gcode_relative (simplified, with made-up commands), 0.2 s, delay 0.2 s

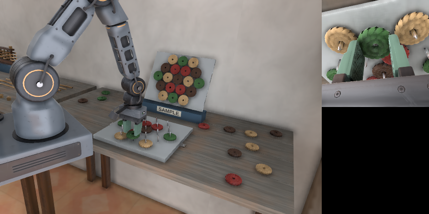R 386 -17 71, 0 0 -100, -39 92 0, 38. Base. Camera -100 -742 524, 61 70 -37, 77 -64 6

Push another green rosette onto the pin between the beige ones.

G91 G1 X-0.3 Y0.0 Z-17.7
